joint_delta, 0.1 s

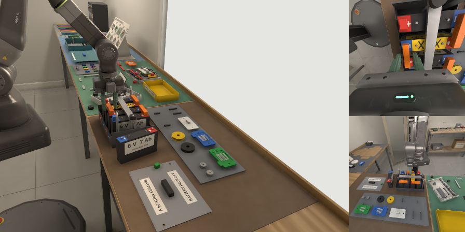R joints 19 30 109 0 41 86, 392 -185 968, 0 0 -100, 97 -25 0, 32. Torso joints 519. Base. Camera -27 -1010 1433, 60 64 -48, 75 -66 8

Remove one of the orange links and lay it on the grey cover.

R501507503500489499500
